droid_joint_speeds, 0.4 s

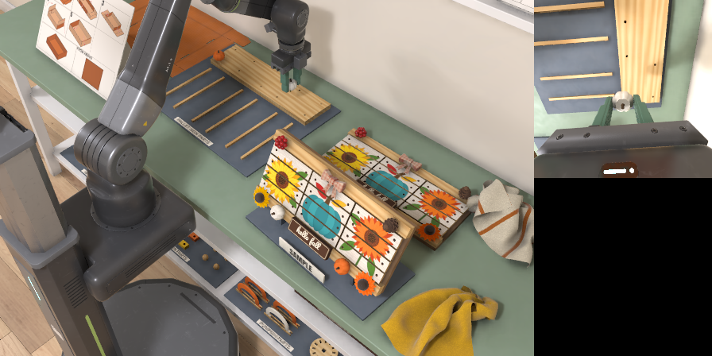R joints -5 51 72 0 56 98, 642 -13 122, 0 0 -100, 100 -4 0, 36. Torso joints 494. Base. Camera -407 -930 1229, 49 48 -73, 68 -73 -2

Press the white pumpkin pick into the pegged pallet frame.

[0.39, -0.11, 0.23, 0.00, -0.12, -0.39, 0.76, 0.000, 0.000, 0.000, 0.000]
